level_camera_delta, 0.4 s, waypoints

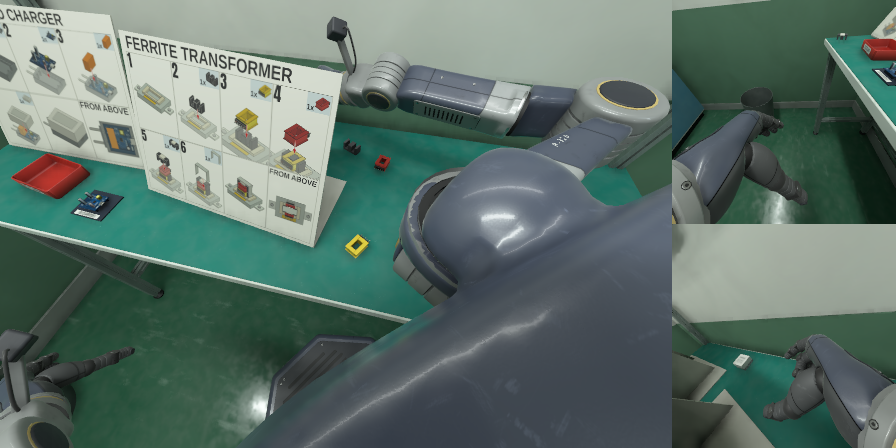R -93 317 548, -85 53 3, 4 0 100, 55, tips 15 -1 124, 15 94 125, 6 44 74, -10 40 66, -22 39 60. L -409 458 36, -6 85 51, 99 0 12, 96, tips 15 12 123, 21 -106 124, 4 -106 125, -13 -107 122, -28 -104 102. Base. Head -42 57. Camera 440, 0 84 55, 100 0 0

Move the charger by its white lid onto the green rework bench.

R439509523500503494469t500518500i501482500m500500499r500500499l501500500 L500500500500500500500 B500500500
